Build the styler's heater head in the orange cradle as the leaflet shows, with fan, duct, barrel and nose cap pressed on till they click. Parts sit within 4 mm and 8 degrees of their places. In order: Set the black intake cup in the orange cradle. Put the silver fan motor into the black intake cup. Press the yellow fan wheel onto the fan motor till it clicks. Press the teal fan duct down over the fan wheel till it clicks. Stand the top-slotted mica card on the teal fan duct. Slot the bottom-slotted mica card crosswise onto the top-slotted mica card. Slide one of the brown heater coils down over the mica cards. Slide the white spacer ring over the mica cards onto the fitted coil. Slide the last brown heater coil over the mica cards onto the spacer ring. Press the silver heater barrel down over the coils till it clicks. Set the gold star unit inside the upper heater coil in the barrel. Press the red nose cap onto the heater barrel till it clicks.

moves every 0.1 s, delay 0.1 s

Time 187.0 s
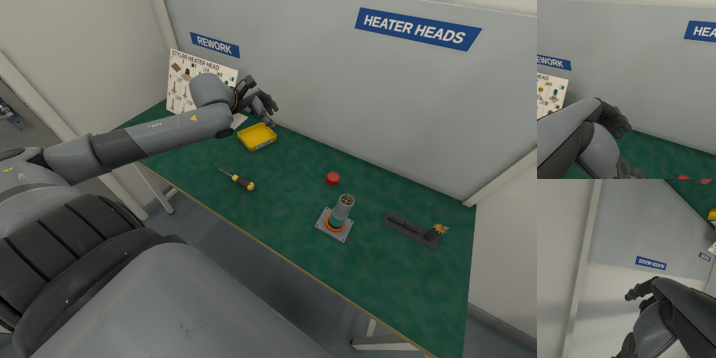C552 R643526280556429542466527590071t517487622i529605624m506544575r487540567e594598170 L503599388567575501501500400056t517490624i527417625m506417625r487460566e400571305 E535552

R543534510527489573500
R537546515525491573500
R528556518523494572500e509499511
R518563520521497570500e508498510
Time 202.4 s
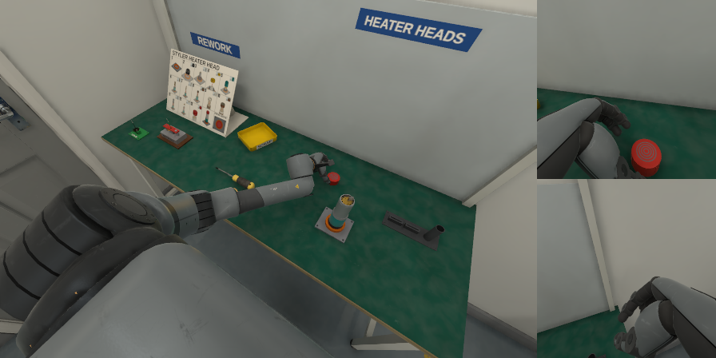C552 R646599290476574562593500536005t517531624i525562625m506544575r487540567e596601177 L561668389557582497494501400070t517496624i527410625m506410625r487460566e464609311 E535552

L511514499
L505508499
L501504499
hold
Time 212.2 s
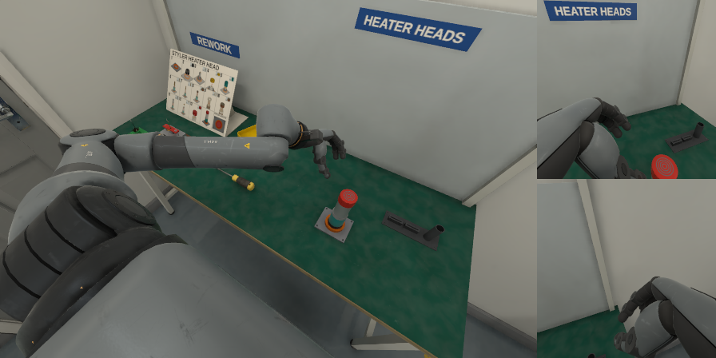C552 R646599290476574562593500536005t517531624i525562625m506544575r487540567e595601177 L544610350548583472445504417061t517492624i527414625m506415625r487460567e418575323 E535552

hold
hold
hold
hold
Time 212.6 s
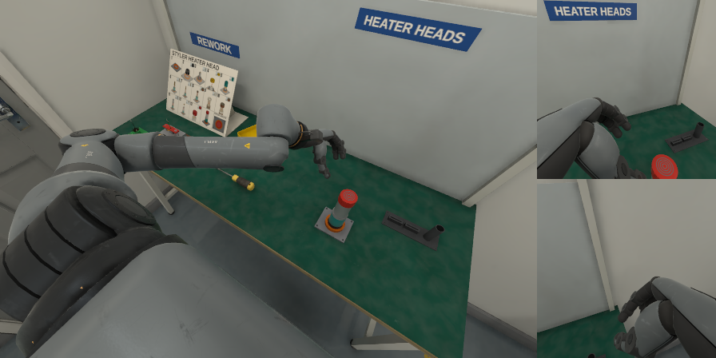C552 R646599290476574562593500536005t517531624i525562625m506544575r487540567e595601177 L544610351548583472445504417061t517492624i527414625m506415625r487460567e418575323 E535552

hold
hold
hold
hold
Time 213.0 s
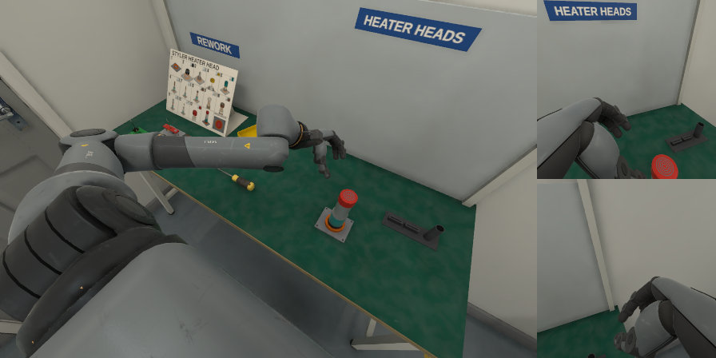C552 R646599290476574562593500536005t517531624i525562625m506544575r487540567e595601177 L544610351548583472445504417061t517492624i527414625m506415625r487460567e418575323 E535552

done
